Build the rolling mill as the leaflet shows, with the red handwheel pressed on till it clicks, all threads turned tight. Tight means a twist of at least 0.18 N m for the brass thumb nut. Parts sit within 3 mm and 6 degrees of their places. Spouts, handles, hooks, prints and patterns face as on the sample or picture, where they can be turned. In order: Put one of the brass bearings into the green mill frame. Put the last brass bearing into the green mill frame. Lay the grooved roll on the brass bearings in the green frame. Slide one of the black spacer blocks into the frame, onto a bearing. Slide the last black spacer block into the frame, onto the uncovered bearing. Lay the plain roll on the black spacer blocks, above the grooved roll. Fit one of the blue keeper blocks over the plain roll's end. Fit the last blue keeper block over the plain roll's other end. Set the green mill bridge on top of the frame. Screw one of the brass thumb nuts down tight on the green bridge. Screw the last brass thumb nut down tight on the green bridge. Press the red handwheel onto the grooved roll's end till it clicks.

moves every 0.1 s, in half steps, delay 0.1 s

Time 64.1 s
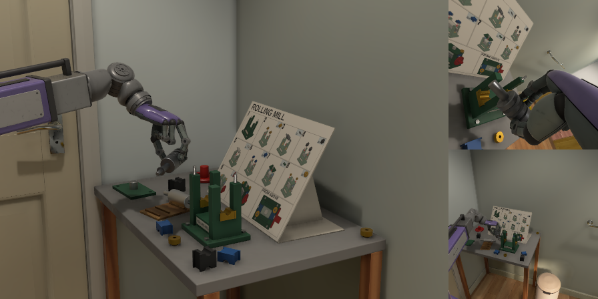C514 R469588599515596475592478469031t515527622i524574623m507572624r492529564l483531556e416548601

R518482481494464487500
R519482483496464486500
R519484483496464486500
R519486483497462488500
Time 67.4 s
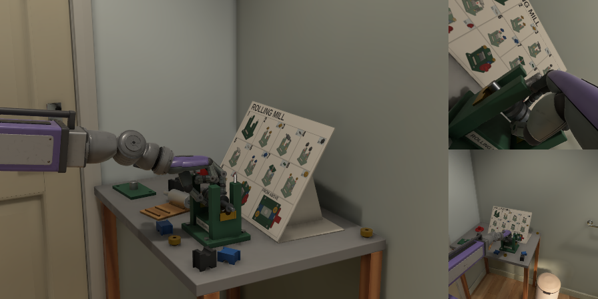C514 R492611591550586495580456542031t515526623i524573623m507572624r492529564l483531556e423575568

R497510499
R497506499
hold
hold
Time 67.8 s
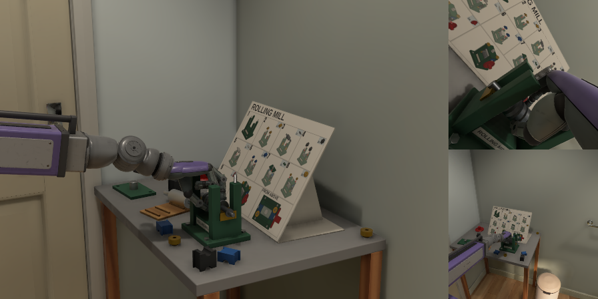C514 R492614591550586495579456542031t515526623i524573623m507572624r492529564l483531556e423577568

R499502498t501525491i499495500m499481493
R499504498t500509498i500498500m500493498r500500499
Rt500499500i501500500m500501500r500500499
R501502497500502500500i500500499r499500500
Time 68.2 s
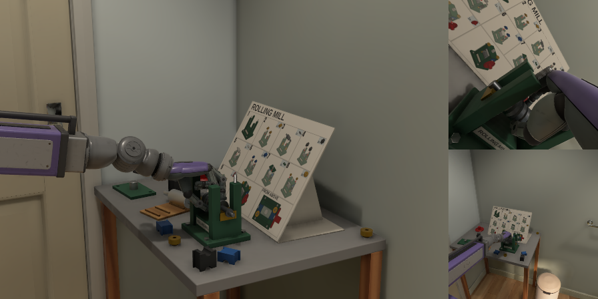C514 R492614591551586495579456542032t515526623i524574623m507573624r492529564l483531556e423578568

Rt500499500i500501500r499500500
Rt500499500m500500499r500500499
Rt500497499i500503500m500502499r500500499
R499496498t500492499i500506500m500506499r500500503l500499504
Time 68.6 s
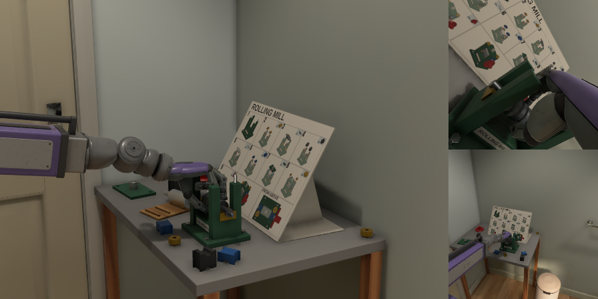C514 R492614591551586494580456541036t515524623i524575623m507575623r492529564l483531557e423578568

R499482498t500490500i500509500m500508500l500500504
R499462498t500489500i500511500m500509500r499501509l500501509
R499438498t500492500i500509500m500507500l500500505
R499422498m500503500r500501504l500501508
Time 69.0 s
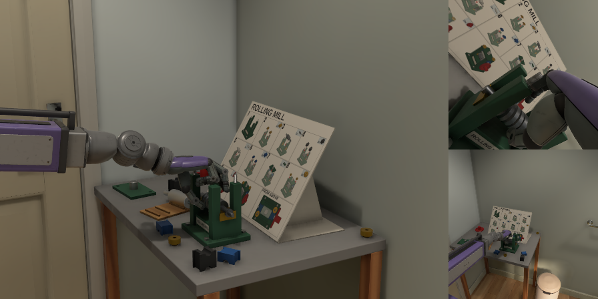C514 R492609591551586494580456541058t515512622i524587623m507584623r492529571l482531563e423575568

R499430498i500501500r500501503
R499448498i500498500r500501503l500501505
R499472498i500497500r500501503
Ri500497500l500501502
